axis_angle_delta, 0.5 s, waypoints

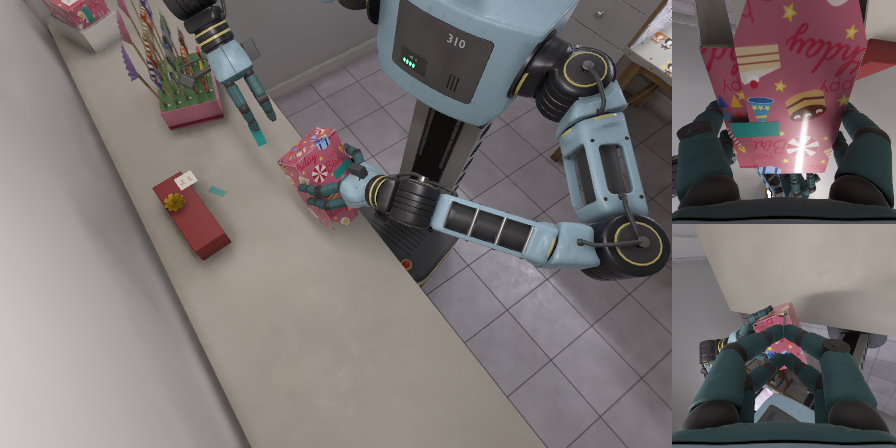R 430 -164 1154, 8 61 -79, -35 -72 -60, 0, tips 19 -6 130, 19 6 130, -19 6 130, -19 -5 130. L 395 -32 1053, 0 -87 -50, 100 0 0, 111, tips 19 61 131, 19 -67 130, -19 -66 131, -19 61 131. Base. Camera 683 261 1680, -31 -30 -90, -67 75 -2

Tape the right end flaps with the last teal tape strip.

right position: -4.4 4.6 0.2; rotation: 0.41 -0.48 0.78 23.0; thumb: 0.0 1.0 -0.5; index: 0.0 -1.7 -1.0; middle: 0.0 -1.7 -1.0; ring: 0.0 1.7 -1.0
left position: 0.0 0.0 0.1; rotation: 0.69 -0.56 0.46 0.5; gripper: 9.6; thumb: -0.1 -2.6 0.4; index: -0.1 3.5 0.6; middle: -0.1 3.7 0.5; ring: -0.1 -3.1 0.3
